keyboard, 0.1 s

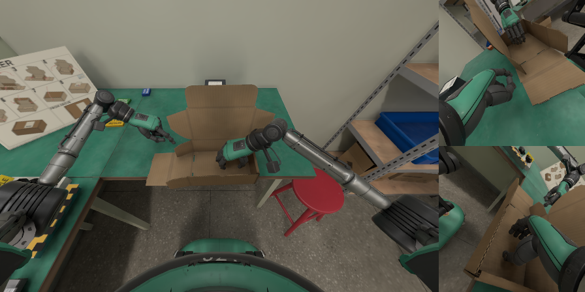R 47 479 280, -1 100 7, -100 -1 1, 44, tips 15 18 124, 21 76 125, 4 76 125, -12 77 122, -28 78 109. L -248 465 385, 14 99 -9, -99 13 -7, 0, tips 33 -78 95, 29 -110 121, 5 -40 64, -10 -37 59, -22 -37 55. Base. Head 0 46. Camera 1309, 0 79 62, 100 0 0

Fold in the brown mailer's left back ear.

R> f4 x1 L> d3 f4 w1
